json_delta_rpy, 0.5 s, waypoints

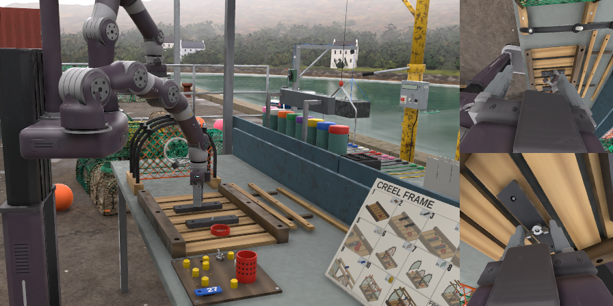R 389 201 48, 0 0 -100, -20 -98 0, 54. L 232 406 418, 0 0 -100, 100 -4 0, 94. Base. Camera 258 -1454 591, 14 97 -21, 99 -14 2

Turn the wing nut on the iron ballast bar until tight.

{"right": {"position": {"x": -0.8, "y": -0.5, "z": -0.1}, "rotation": {"roll": 0.0, "pitch": 0.1, "yaw": 52.6}, "grip": 0.14}, "left": {"position": {"x": 0.0, "y": -0.1, "z": 0.1}, "rotation": {"roll": 0.1, "pitch": 0.0, "yaw": 0.0}}, "base": {"forward": -0.1, "left": 0.0, "turn_left": 0.0}}
